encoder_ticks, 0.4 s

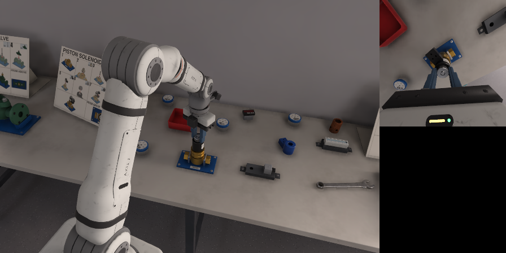R joints 3 26 106 0 48 -166, 567 -31 144, 0 0 -100, -30 -95 0, 29. Torso joints 537. Base. Camera -113 -298 849, 68 30 -67, 41 -91 1
2087,2341,3255,2044,2597,165,29,537,0,0,2048

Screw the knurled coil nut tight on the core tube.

2088,2342,3255,2046,2597,695,0,537,0,0,2048
